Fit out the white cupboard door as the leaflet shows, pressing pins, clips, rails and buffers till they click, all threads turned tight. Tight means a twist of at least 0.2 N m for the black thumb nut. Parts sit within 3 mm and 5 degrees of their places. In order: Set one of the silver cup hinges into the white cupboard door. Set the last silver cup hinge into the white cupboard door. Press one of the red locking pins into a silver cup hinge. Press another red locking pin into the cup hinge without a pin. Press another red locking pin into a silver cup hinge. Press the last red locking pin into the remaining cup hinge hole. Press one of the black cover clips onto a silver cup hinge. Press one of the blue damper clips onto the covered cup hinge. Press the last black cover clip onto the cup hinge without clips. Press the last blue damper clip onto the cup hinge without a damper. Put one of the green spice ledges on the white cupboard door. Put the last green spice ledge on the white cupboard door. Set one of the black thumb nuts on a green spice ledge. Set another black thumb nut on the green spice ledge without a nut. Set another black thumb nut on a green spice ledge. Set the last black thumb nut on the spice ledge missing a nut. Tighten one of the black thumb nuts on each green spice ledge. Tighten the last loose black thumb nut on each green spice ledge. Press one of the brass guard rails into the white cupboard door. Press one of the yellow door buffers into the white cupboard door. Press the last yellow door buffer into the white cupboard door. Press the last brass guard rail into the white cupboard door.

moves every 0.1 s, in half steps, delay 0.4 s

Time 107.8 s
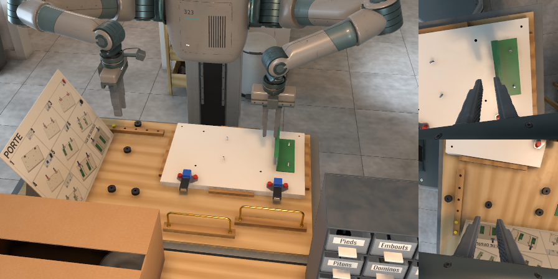C539 R431733567499600501486501401032e361665614 L544748564501600500599499486023e621656587

R525538345e600534419
R523540344
R518542347
R513544354
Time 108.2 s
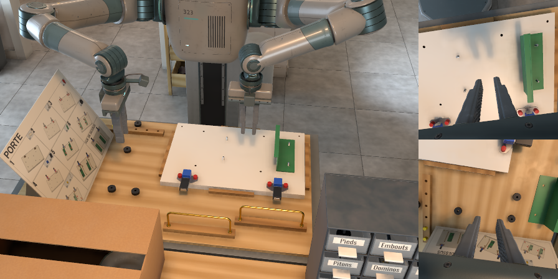C539 R435739541500600501486501401032e375669600 L530748566500600500599500486023e609652580

R509546365
R505544382
R500540400
R499534427
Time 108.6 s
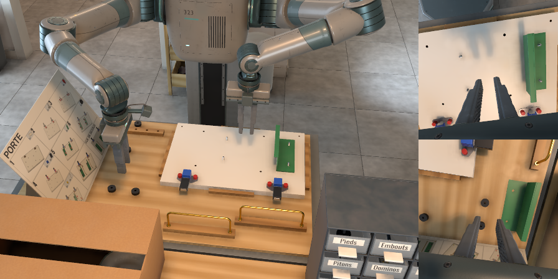C539 R439746516500600502486501401032e393675587 L530748566500600500599500486023e609653580

R497528454
R497516478
R496506492
hold
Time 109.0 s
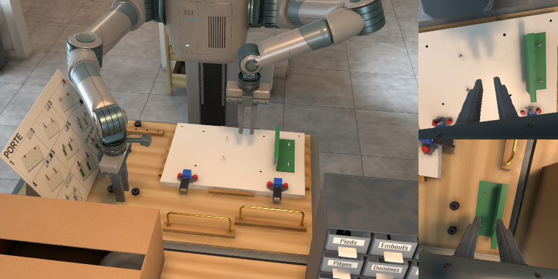C539 R439753498500600501486501401032e414683579 L530748566500600500599500486023e609653580

hold
hold
hold
hold
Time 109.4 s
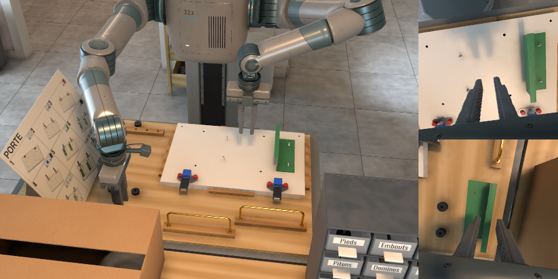C539 R439755494499600500486500401032e418685578 L530748566500600500599500486023e609653580

R497498508 L497498501
hold
hold
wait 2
R499514504
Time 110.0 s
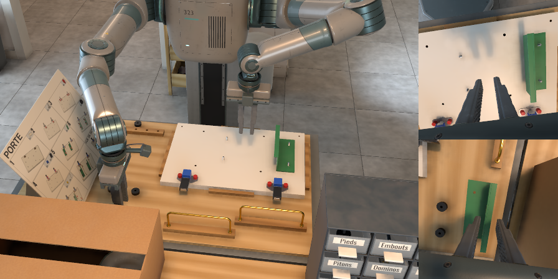C539 R439755495499600500486500401032e417685578 L530748566500600500599500486023e609653580

R499532504501502498500
R497546503
R497548503
R499532504
R499516504498500499500
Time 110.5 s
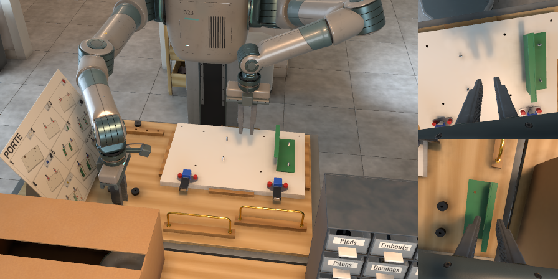C539 R439756495499600500486500401032e417686578 L529748566500600500599500486023e609653580

L499498504
hold
R501498504
hold
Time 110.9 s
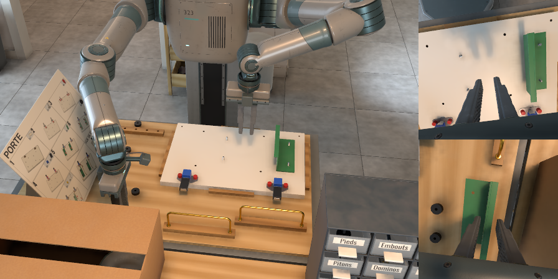C539 R438764495500600500486500401032e418690578 L529748566500600500599500486023e609653580

hold
R499498504500500500468
hold
hold
hold
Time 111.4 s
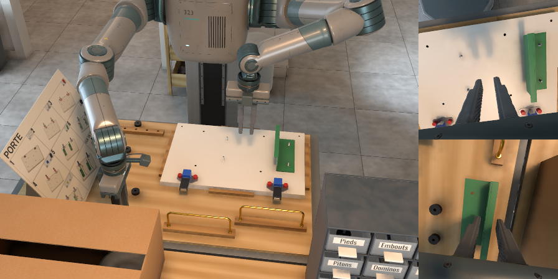C539 R438764495500600500486500401032e417690578 L529748566500600500599500486023e609653580

R500490506 L502498490
R501476509500504500500 L510498467
R506456524500512500500 L519498437
R518434545500522500500 L530498407
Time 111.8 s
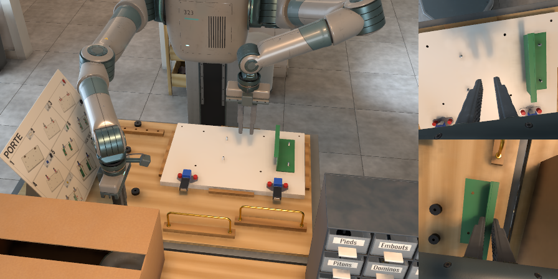C539 R438764495500600500486500401013e417690578 L529748566500600500599500486023e609653580

R538424571500534500500 L538498384
R556422597500548500500 L541498370e496524488
R577432615501558498500e439438527 L545498365e487524483
R590446627501562498500 L544498363e478526477
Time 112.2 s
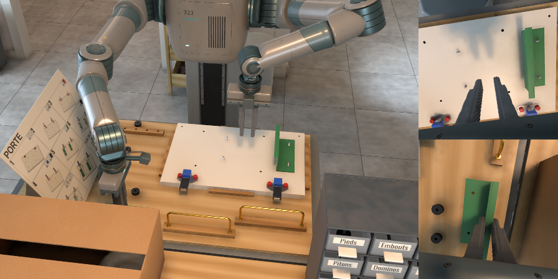C539 R439760496500600500482500402013e413686579 L531748559500600500599500486023e610655580

R601460633503564499500 L541498377e475524476
R606472635503566499500 L533500399
R611480634503568499500 L523498430
R613488635503568499500 L512498462
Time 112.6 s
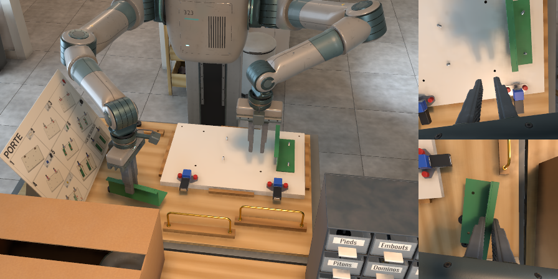C539 R449749511500600499457499410013e401675584 L538748538500600501599501486023e610659578

R613496633503568499500
R615502634503570499500e548470490 L499498497
R616508632503572499500e560470488
R617514630501574498500
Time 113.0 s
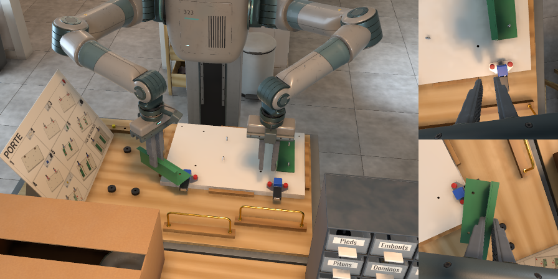C539 R466744532500600499427499432013e400668586 L543748522500600501599501486023e607661576

R611518621501574498500
R597524608501570498500
R575526585503562499500
R548528556503548499500
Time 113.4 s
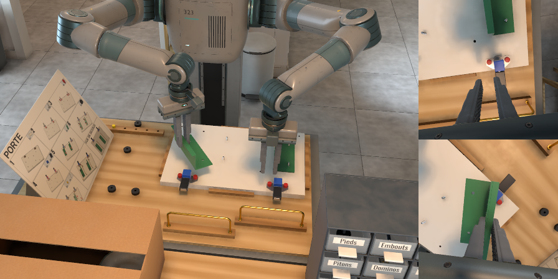C539 R485745553500600499406499466013e409663584 L543748520500600500599500486023e607662575

R525524530501532498500
hold
hold
R499500504500502500500
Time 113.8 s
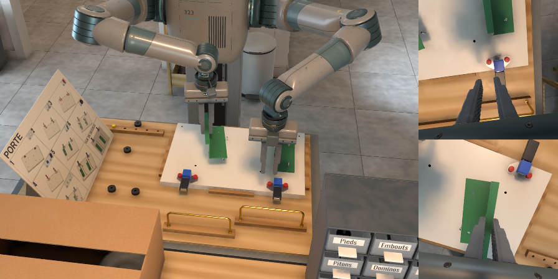C539 R501749569500600500400500503013e420661582 L544748520500600500599500486023e607662575

hold
hold
hold
hold
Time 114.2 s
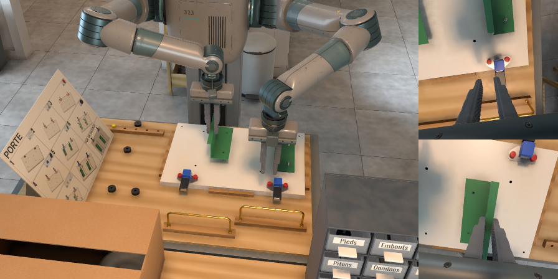C539 R503752572500600500401500514013e421661581 L543748520500600500599500486023e606662575

hold
R498498499 L497496503
hold
hold
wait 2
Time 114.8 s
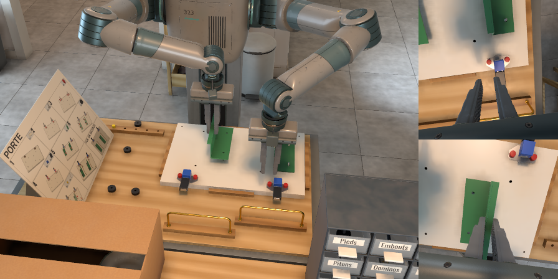C539 R503752572500600500401500514013e421661581 L544748520500600500599500486023e607662575

R499508504
R499520504499500497500
R499528504
R497528503
R497526503
R499524504
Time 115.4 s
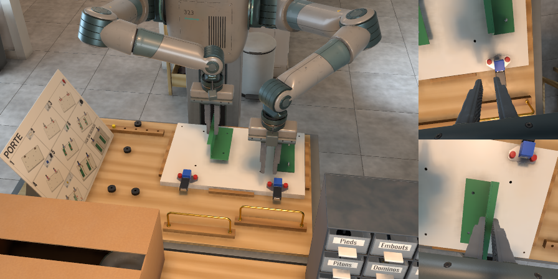C539 R503753571500600500401500514013e421662581 L543748521500600500599500486023e606661575

hold
R499506502
hold
hold
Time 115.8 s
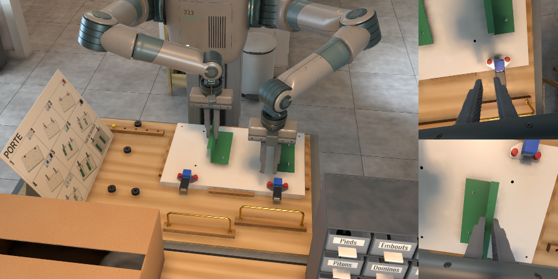C539 R503758572501600500401501514013e421665580 L543748520500600500599500486023e606661575

R497500501498500499510
hold
hold
hold
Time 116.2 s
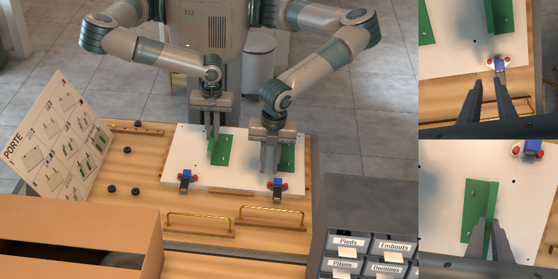C539 R503759572501600500401501514013e421666580 L543748521500600500599500486023e606661575

R499488504 L484498503
R499468504 L460500505
R495450502 L421504505500498500503
R488440498e487464512 L385508505
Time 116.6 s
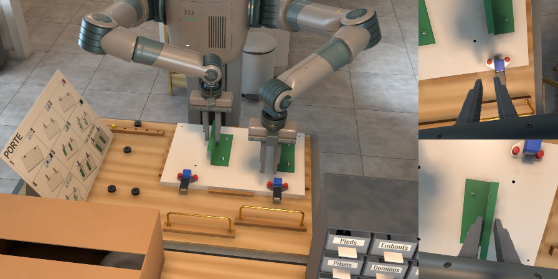C539 R503760571501600499401502514023e421666580 L543748520500600500599500486023e606661575

R468448495502498501509 L357512505500498500503
R441468491 L340516508e370504455
R412492491501498503506 L333518507500500500503
R383512494 L329518508
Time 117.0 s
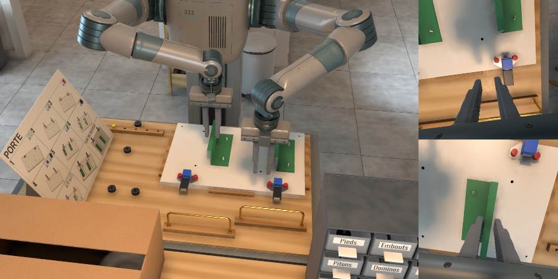C539 R502753571501600499401502514023e420662581 L533749521500600500599500487026e599661572

R360526498499498502500 L329518508500498500504
R348536502 L331520509
R342540506500498500500e365530555 L331522509497498501503
R343542509 L333524507
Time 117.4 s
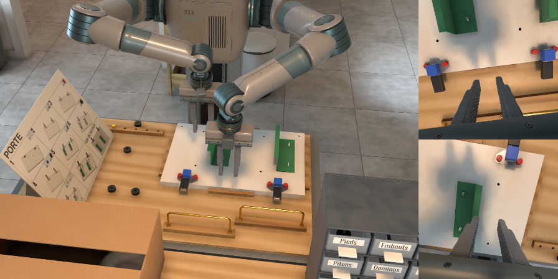C539 R490750570501600499401501513038e409660585 L507752521500600501599500487033e577662565

R345542511502498501503 L333526509
R344542513 L335530508
R351540516e388534580 L342534508499498502500
R367536515499500502500 L357540507
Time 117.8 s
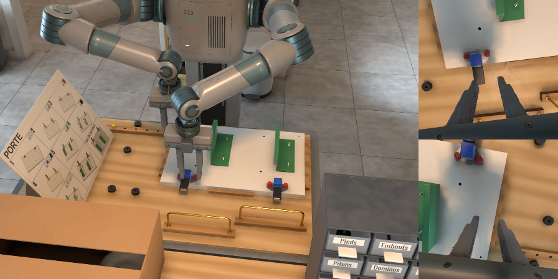C539 R465757570501600499401501512038e386665593 L479756522500600500599500488040e552667562

R395530513 L387540506
R428524510 L426540505
R460516505 L463532501
R482508502 L487520502
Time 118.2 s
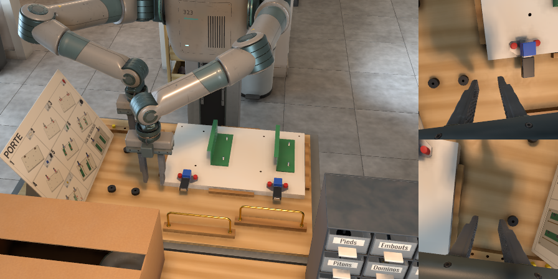C539 R440764572501600500401501511041e366670607 L452761524500600501599500489040e525676565

hold
hold
L501498503
hold
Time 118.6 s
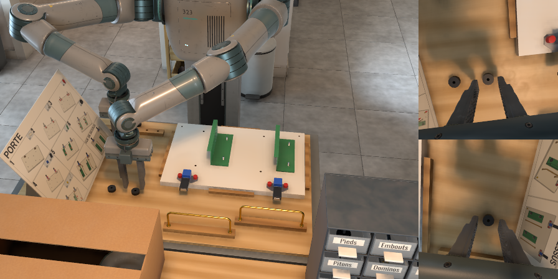C539 R430767573501600500401501511041e360673613 L443767524500600501599500489040e514683569

hold
hold
R506498502 L506498502
R506498500 L508498501
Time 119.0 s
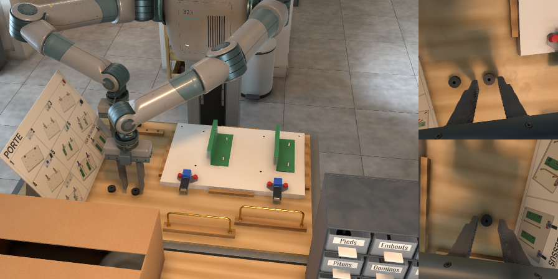C539 R430768573500600500401500511041e360673613 L442768524500600500599500489040e514683569

hold
hold
R504498501
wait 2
L502510507
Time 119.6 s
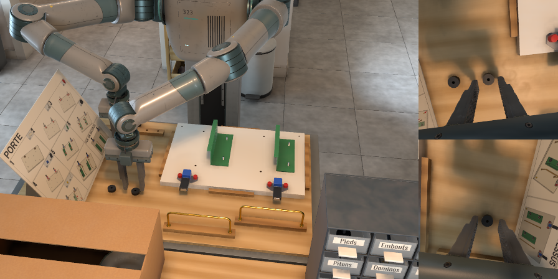C539 R430768573500600500401500511041e360673613 L443768524500600500599500489040e514683569

L503522510
L503532510501500498500
L504534506
L503524503
hold
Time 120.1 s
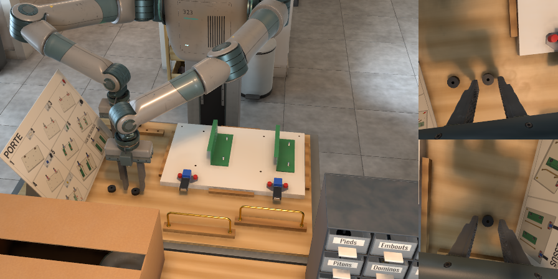C539 R430768573500600500401500511041e360673613 L443769524500600500599500489040e514684569

hold
hold
hold
L503498503498500499461
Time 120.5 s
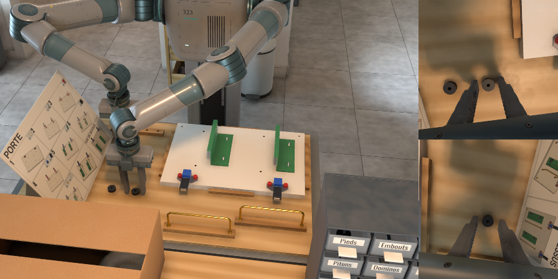C539 R430768573500600500401500511041e360673613 L443774525501600501599500489040e513687569

hold
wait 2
L506486502
L508468503
L527446508
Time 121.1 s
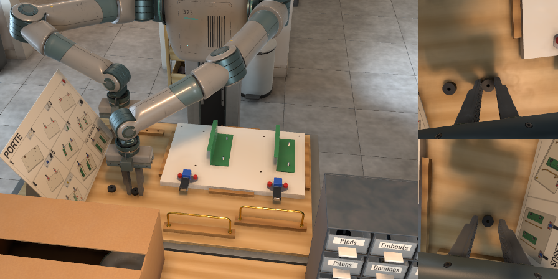C539 R430768573500600500401500511041e360673613 L443774525501600500599499489025e514687569

L557432514
L594428522e610422472
L628430528e642414473
L652438534e659418479
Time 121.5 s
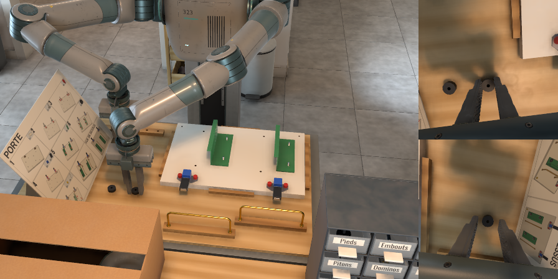C539 R430768573500600500401500511041e360673613 L443771525501600500599499489025e515684568

L665446537504502501500e669430487
L668452540
L673458540
L673464540
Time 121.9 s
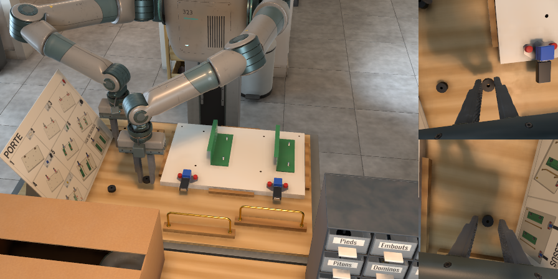C539 R431768573500600500401500511041e360674613 L458760528500600499599499489025e537669564

L673468540
L675474540
L675478540e659482548
L675482538e658486558
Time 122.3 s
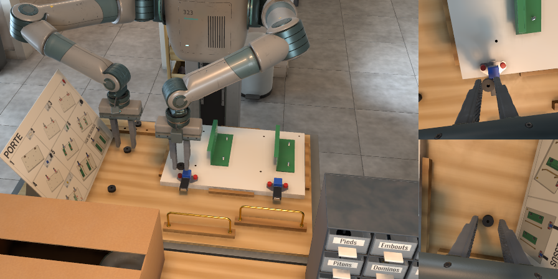C539 R431768573500600500401500511041e360674613 L485753533500600499599500488025e566659564

L675484538501502498500
L675492538
L675498540
L669510538
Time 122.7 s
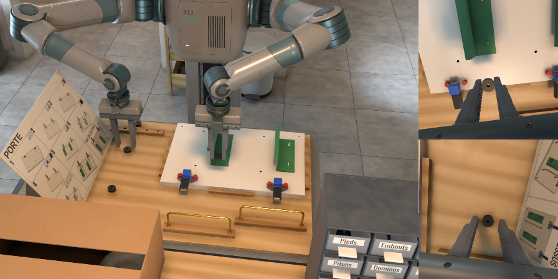C539 R431768573500600500401500511041e360674613 L514749539499600500599501488025e593655572

L657520536e626538582
L628534530e597538567
R499498502 L588546521500502500500e561534543
L548556513e534538519
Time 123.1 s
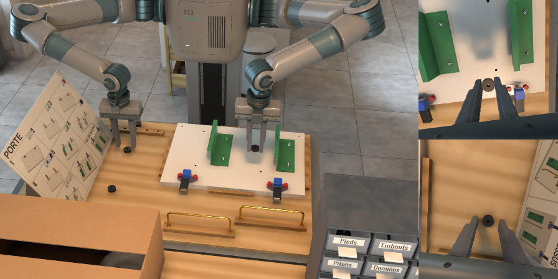C539 R431768573500600500401500511041e360674613 L542747545500600499599500487025e619658585

L521564508e512550496
L508556503e504550489
L501536503e502536490
L499514502500500500500
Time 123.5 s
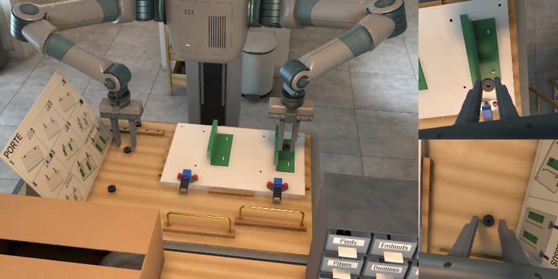C539 R431767573500600500401500511041e360674613 L562753550499600500599501487025e632664594

hold
hold
L499498502
hold
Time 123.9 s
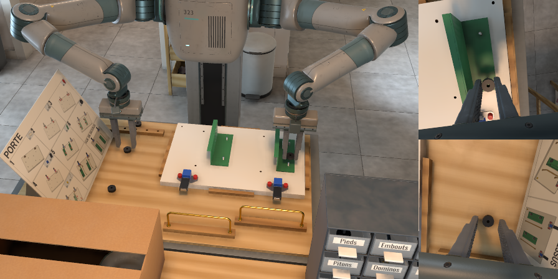C539 R431768573500600500401500511041e360674613 L564762550500600500599500486025e634670593

hold
L497498501
hold
hold
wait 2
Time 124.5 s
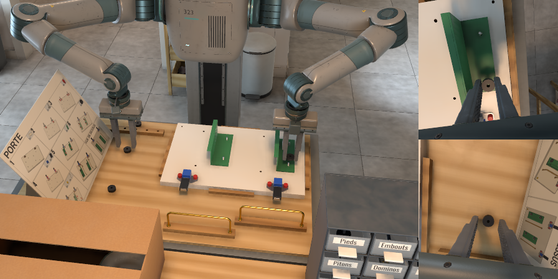C539 R431767573500600500401500511041e360674613 L564762550500600500599500486025e633670593

L497512501
L497524501
L497532501
L499530502
L499520502
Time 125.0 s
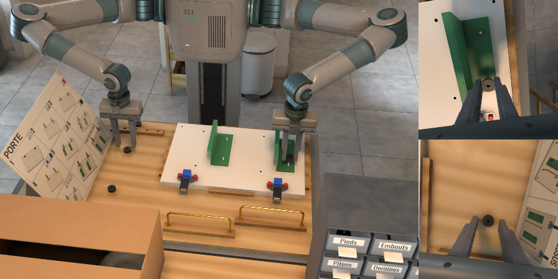C539 R431767573500600500401500511041e360674613 L564762550500600500599500486025e633670593

hold
hold
hold
R499512504
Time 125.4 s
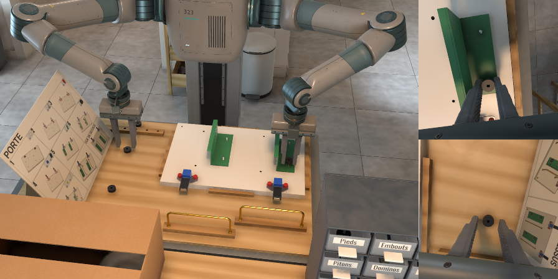C539 R431767573500600500401500511041e360674613 L563766550500600500599500486025e633672591

R499524504
R498534506
R501534504
R501524504
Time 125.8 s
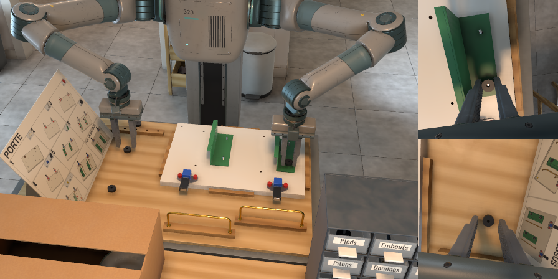C539 R431768573500600500401500511041e360674613 L563768550500600500599500486025e632673591

R501512503500500500500
R499504502
hold
hold
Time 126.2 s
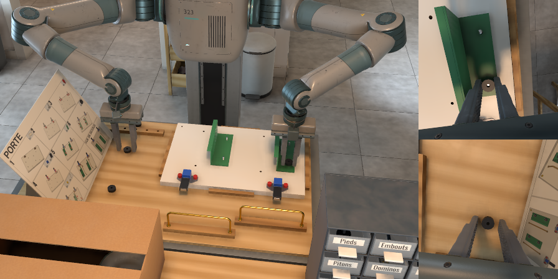C539 R431773573500600500401500511041e360677612 L563768550500600500599500486025e632673591

hold
hold
hold
R497498501
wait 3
R499500502500500500460 L499500502500500500510
L499500502500500500506
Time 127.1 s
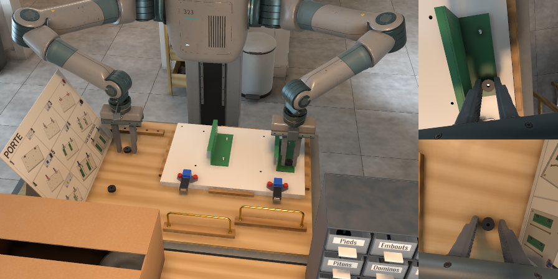C539 R430774574500600500401500511041e360678612 L563768550500600500599500486025e632673591

hold
hold
hold
hold
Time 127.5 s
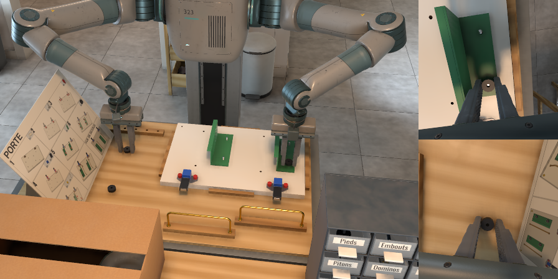C539 R430774573500600500401500511023e360678612 L563768550500600500599500487025e632673591

R499498502 L499494502
R501486503e505488498 L499476502
R508472503 L499454502
R528458504 L499434502
R555450507 L498422499
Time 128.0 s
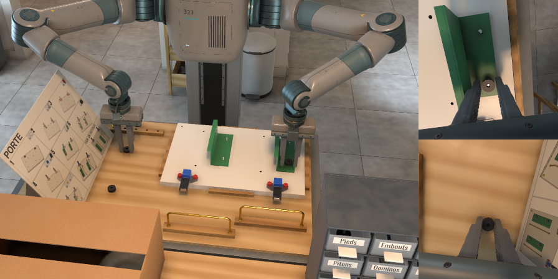C539 R430774573500600500401500511023e360677612 L563768550500600500599500486031e632673591

R590442511 L488426485e484464496
R618438515 L476436466e467464479
R639436517502502501500 L454450434e440466455
R649436518 L436460408
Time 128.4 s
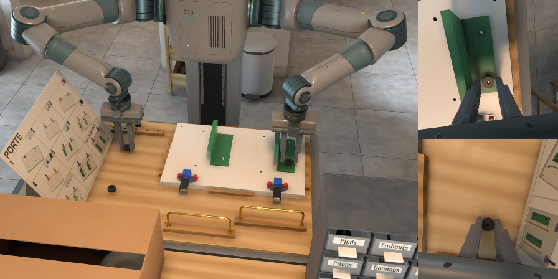C539 R432770574500600500401500511023e362674611 L563761550500600500599500487031e633670593

R653440518e627450427 L423472389
R655444518 L420482386
R656450521 L429490402
R660456522499502497500 L444494426
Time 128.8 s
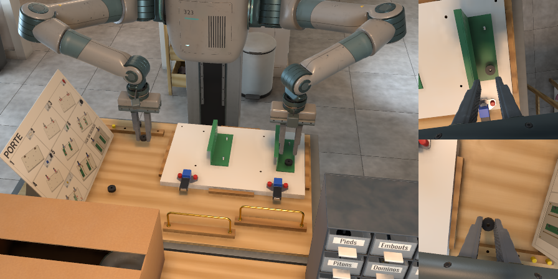C539 R452760576499600500401499512023e377666599 L559751543500600500599500487031e626664588

R662464523 L467498456
R663476521e653482460
R650496521
R634518519
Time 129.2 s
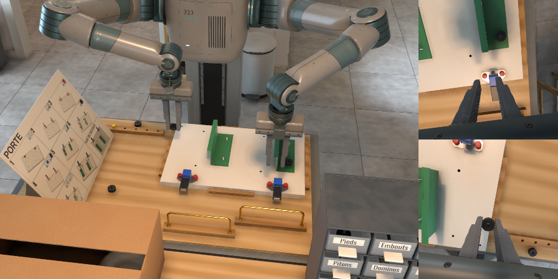C539 R477751578499600501401499512023e400659588 L546748525500600501599500487031e610663577

R599542515501502498500
R567562509
R534570506
R514568503498500499500
